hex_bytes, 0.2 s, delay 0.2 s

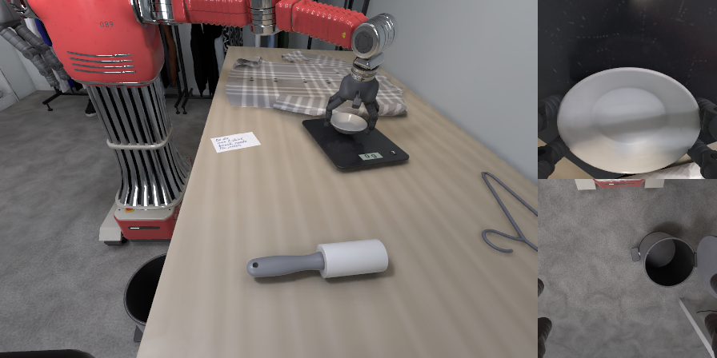R -508 192 531, 0 100 0, 100 0 5, 126, tips 18 -74 147, 18 74 147, -18 74 147, -18 -74 147. L 248 324 654, 8 97 24, -95 0 32, 97, tips 18 58 148, 18 -55 147, -18 -54 147, -18 57 147. Camera 1159, 3 64 76, 100 -5 0

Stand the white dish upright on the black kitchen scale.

8008008008008008000008008008008008008008008008008008008007FC8048108008008005A0800800800800800800800800800800800800
